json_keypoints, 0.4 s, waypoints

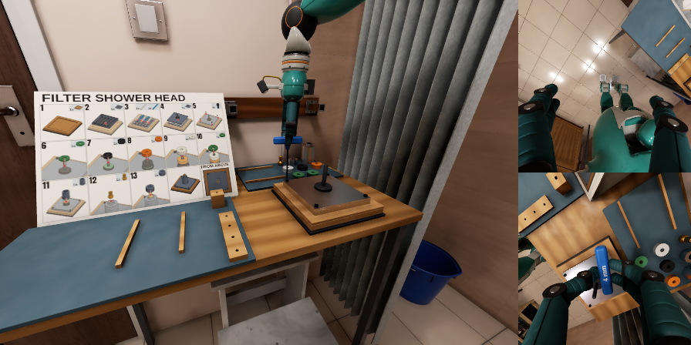R 394 -480 159, 2 3 -100, 51 -86 -1, 10, tips 0 -14 145, 12 13 146, -12 15 146. L 342 184 389, 0 -7 -100, 4 -100 7, 126, tips 0 75 145, 12 -74 147, -12 -74 147. Base. Head -52 22. Camera 165 -72 252, 58 -73 -37, -78 -62 0
{"right": {"points": [391.5, -483.0, 278.5, 386.0, -466.5, 158.8, 401.3, -492.7, 158.4], "thumb": [0.0, -13.7, 145.1], "index": [11.5, 12.6, 146.4], "middle": [-11.5, 14.7, 146.0]}, "left": {"points": [342.0, 193.3, 508.5, 344.9, 111.7, 394.1, 338.6, 257.3, 383.5], "thumb": [0.0, 75.1, 145.4], "index": [11.5, -74.0, 146.6], "middle": [-11.5, -74.0, 146.6]}, "base": [0.0, 0.0, 0.000], "head": [-0.900, 0.383]}

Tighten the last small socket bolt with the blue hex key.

{"right": {"points": [389.7, -480.9, 279.5, 381.0, -475.7, 159.6, 400.8, -478.2, 159.7], "thumb": [0.0, 4.7, 136.7], "index": [11.5, -1.4, 140.3], "middle": [-11.5, -5.0, 137.3]}, "left": {"points": [342.2, 192.2, 508.5, 345.1, 110.7, 394.1, 338.8, 256.3, 383.5]}, "base": [0.2, -0.4, 0.000]}
